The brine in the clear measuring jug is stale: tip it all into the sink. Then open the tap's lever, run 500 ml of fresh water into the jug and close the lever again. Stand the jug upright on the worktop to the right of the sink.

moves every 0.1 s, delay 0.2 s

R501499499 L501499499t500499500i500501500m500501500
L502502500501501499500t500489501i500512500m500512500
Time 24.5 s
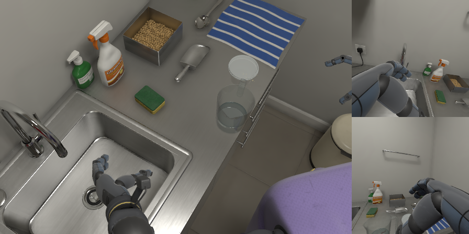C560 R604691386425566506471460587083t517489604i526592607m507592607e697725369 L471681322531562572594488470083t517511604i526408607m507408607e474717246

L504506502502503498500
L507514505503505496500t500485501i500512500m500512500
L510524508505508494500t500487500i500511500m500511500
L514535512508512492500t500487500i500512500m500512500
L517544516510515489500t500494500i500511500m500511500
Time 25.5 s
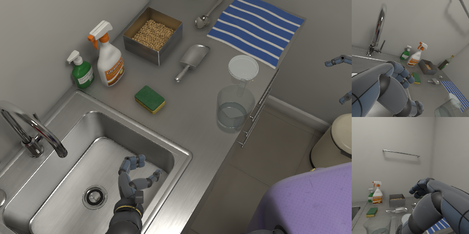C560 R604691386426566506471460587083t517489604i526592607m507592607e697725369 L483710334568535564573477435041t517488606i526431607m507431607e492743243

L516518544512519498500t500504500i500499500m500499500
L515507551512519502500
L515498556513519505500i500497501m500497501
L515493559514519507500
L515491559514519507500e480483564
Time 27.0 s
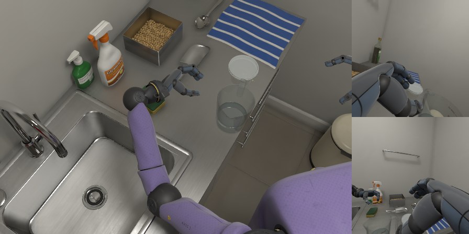C560 R604691386425566506471460587083t517489604i526592607m507592607e697725369 L517722407587549495483519403038t517486605i526433607m507433607e491733319

L540511527498509517500
L539510527499509517500
L535509525499508515500
L529507520499506513500
L522505514499504509500
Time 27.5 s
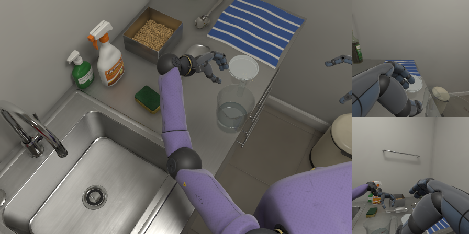C560 R604691386425566506471460587083t517489604i526592607m507592607e697725369 L537729423566572479463507407038t517486605i526433607m507433607e504720339

L514503509500503506500
L507501504500502504500
L503500500
L501499497
hold
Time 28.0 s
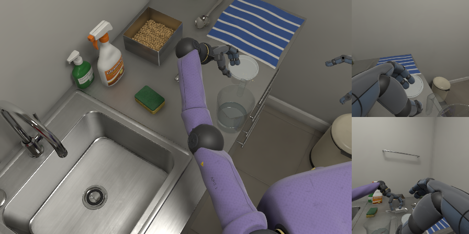C560 R605691386425566506471460587083t517489604i526592607m507592607e697725369 L545732430554580473456499410038t517486605i526433607m507433607e518706349

hold
hold
hold
L503502496t500499500i500501500
L507507494t500492499i500505499m500503499
L511513492t500499500i500501500m500501500
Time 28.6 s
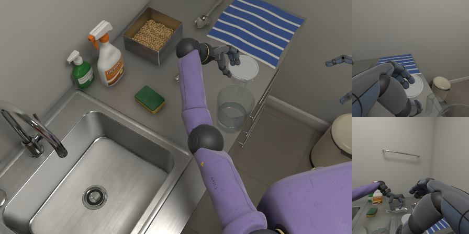C560 R605691386425566506471460587083t517489604i526592607m507592607e697725369 L545732430554580473456500410038t517486605i526433607m507433607e518706349

L514515491t501490499i500507499m500504500e495519494
L515517491t500502500i500500501m500500501
L514517491
L513515492t499504501
L511513493t500502501i500499500m500499500
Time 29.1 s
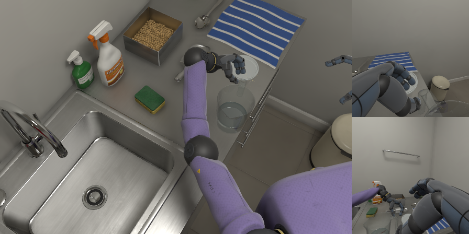C560 R604691386425566506471460587083t517489604i526592607m507592607e697725369 L551740427554580473456499410029t517481605i526437607m507437607e515716345

L508509495
L505506496
hold
L501500497
hold
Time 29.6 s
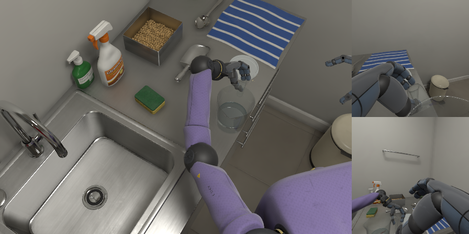C560 R604691386425566506471460587083t517489604i526592607m507592607e697725369 L556746425554580473456499410033t517484606i526435607m507435607e516722343

hold
hold
hold
L500497498
L500496497
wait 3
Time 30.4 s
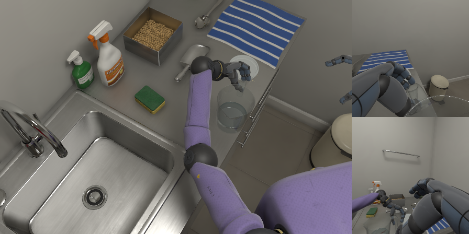C560 R604691386425566506471460587083t517489604i526592607m507592607e697725369 L556746424554580474456500410033t517484606i526435607m507435607e515723343

Lt500494500i500506500m500506500
hold
Li500506500m500506500
Lt500495500i500506500m500506500
Lt500496500i500506500m500506500
Lt500496500i500506500m500506500
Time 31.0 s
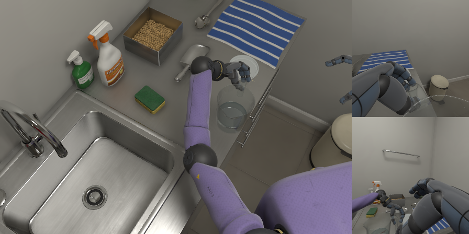C560 R604691386425566506471460587083t517489604i526592607m507592607e697725369 L556746424554580473456500410023t517479606i526441607m507441607e515723343

Lt500500499i500506500m500506500
Lt500501500i500506500m500506500
Li500506500m500506500
Li500506500m500506500
Lt500495499i500503499m500502499
